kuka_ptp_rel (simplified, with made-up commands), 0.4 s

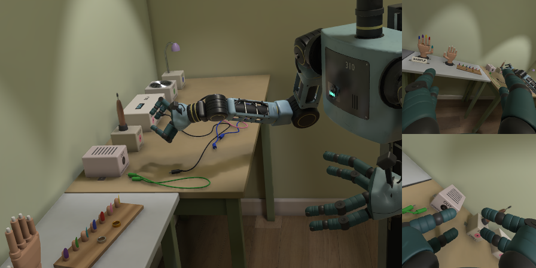R joints -13 29 12 120 -18 -44 92, 535 -462 949, 87 -45 -19, -20 -68 70, 35, tips 19 -26 110, 19 26 110, -19 26 110, -19 -26 110. L joints -9 21 57 122 -71 88 -120, 385 366 1071, 71 -70 -7, -65 -69 32, 112, tips 19 66 131, 19 -66 131, -19 -66 131, -19 66 131. Torso joints 666. Base. Camera 785 1086 1528, -24 -90 -38, -95 30 -11

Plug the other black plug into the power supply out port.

R: PTP_REL {A1 -0.90, A2 1.33, A3 -5.18, A4 3.48, A5 11.02, A6 -10.11, A7 22.41}
R: GRIP(34.7)
